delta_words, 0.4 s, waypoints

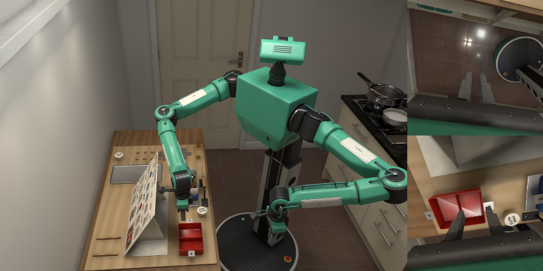R -69 1165 1038, 1 100 1, -9 -1 100, 41. L 289 1067 839, 0 100 0, -8 0 100, 14. Base. Camera 1308, 1 57 82, 100 -2 0

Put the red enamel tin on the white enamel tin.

R right 38 down 21 near 49 tipleft 1 L right 0 tipaway 0 B500500500
